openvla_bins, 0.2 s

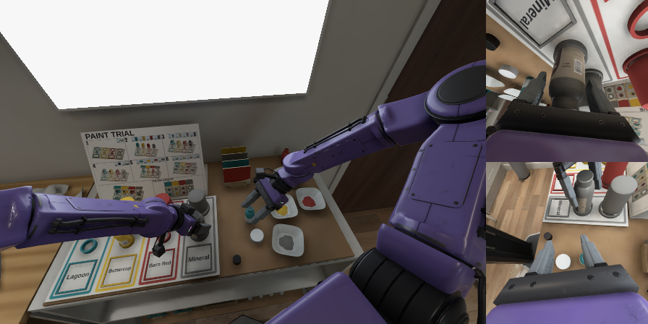R 23 159 601, -65 70 30, -39 -65 65, 52. L -153 200 639, 30 33 89, -80 -42 43, 77. Base. Camera 684, 0 -71 -70

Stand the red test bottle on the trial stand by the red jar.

128 128 128 128 128 128 140 125 115 108 128 128 128 208 128 128 128
